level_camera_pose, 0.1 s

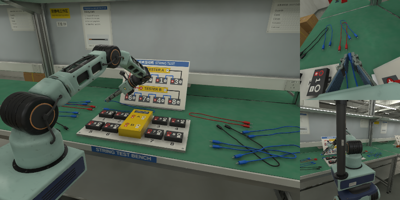R -256 443 1129, -79 59 16, 20 -1 98, 12. Base. Camera 1357, 0 37 93, 100 1 0
R436611532421559516520499598012 B500500500

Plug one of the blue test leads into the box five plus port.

R435599526430570516522500598000
